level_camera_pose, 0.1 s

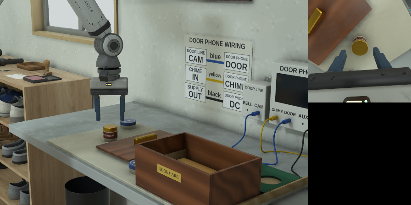R -137 394 1441, 0 100 0, -100 0 -1, 62. Base. Camera 479, 0 24 97, 100 0 0
R466598610500600500400500499062 B500500500

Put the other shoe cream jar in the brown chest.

R466599610500600500400500498062
